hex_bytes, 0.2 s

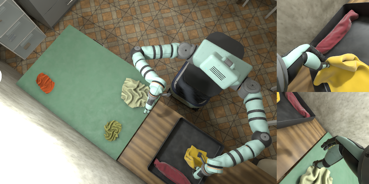R 58 1112 184, 0 100 0, -49 0 -87, 51, tips 13 7 105, 18 71 105, 3 71 105. L 328 1186 -188, 7 99 11, 57 -14 81, 0, tips 13 -27 105, 18 -38 104, 3 -39 105. Base. Camera 1245, -1 97 25, 100 1 0

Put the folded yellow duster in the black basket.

8008008008008008005E98008008008008008008008008007FD78F85F7BC80A803FFF800800800800800800800800800800800800
